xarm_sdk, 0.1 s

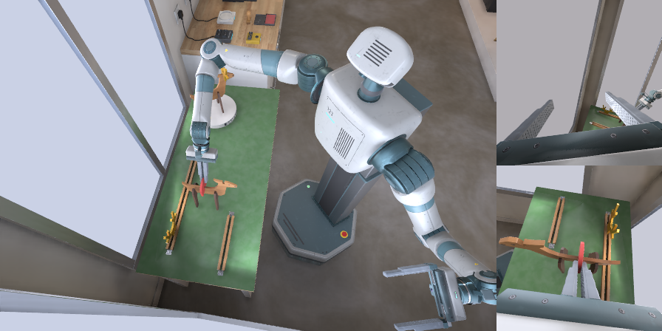R 586 -264 181, 27 33 -90, 78 -62 0, 8. L 301 498 466, 92 -39 -7, -34 -88 34, 128. Base. Camera 649 359 1340, -21 -44 -87, -87 49 -4
right.set_servo_cartesian([586.2, -264.2, 181.3, 179.8, -25.2, 51.7])
right.set_gripper_position(53)
left.set_servo_cartesian([300.9, 498.1, 466.3, 102.0, -69.9, 55.9])
left.set_gripper_position(850)
base.move(0.0, 0.0, 0.0)

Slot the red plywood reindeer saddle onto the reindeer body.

right.set_servo_cartesian([586.2, -263.8, 175.1, 179.7, -25.3, 51.8])
right.set_gripper_position(0)
left.set_servo_cartesian([300.7, 498.0, 466.4, 101.8, -69.9, 56.1])
